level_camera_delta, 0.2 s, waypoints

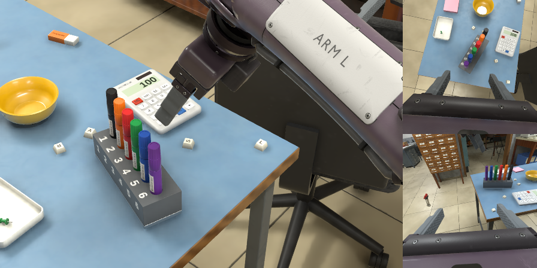R 297 548 832, -67 38 -64, -68 4 73, 110. L -12 506 632, -39 88 26, 55 0 83, 80. Camera 752, 1 67 74, 100 -1 0

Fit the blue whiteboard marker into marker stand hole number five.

done
